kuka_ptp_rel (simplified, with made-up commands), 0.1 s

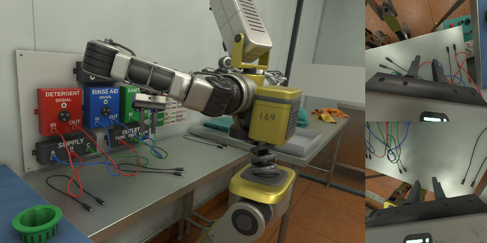R joints 143 87 -122 132 113 -82 26, 322 -260 275, 18 34 -92, 37 -89 -26, 30. L joints 110 45 -104 124 -68 101 45, 298 201 218, -23 27 -94, 54 84 10, 31. Torso joints 378. Base. Camera -264 831 460, 54 -81 -24, -82 -57 8

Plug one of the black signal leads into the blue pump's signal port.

R: PTP_REL {A1 0.61, A2 2.40, A3 0.72, A4 -0.74, A5 0.31, A6 -3.18, A7 -2.57}
L: PTP_REL {A1 -1.05, A2 -2.41, A3 -0.17, A4 -2.40, A5 3.38, A6 -2.53, A7 7.14}
